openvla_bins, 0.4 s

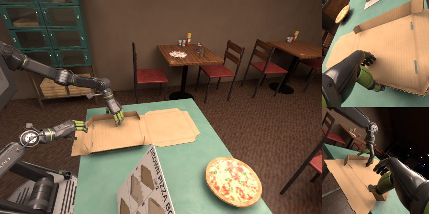R -409 130 904, 33 46 83, 59 -78 20, 46, tips 15 15 125, 21 77 126, 4 76 126, -12 77 122, -28 77 109. L -295 77 1105, -16 75 64, -73 -53 44, 83, tips 13 4 124, 21 -97 125, 3 -90 124, -12 -88 122, -27 -90 109. Base. Camera 742, 4 -81 -58

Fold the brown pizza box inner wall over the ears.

80 147 158 151 126 102 90 128 133 127 128 124 128 128 126 128 128 127 128 128 126 128 128 128 128 128 128 128 181 128 128 128 128 128 128 128 128 128 128 128 128 128 128 128 128 128 128
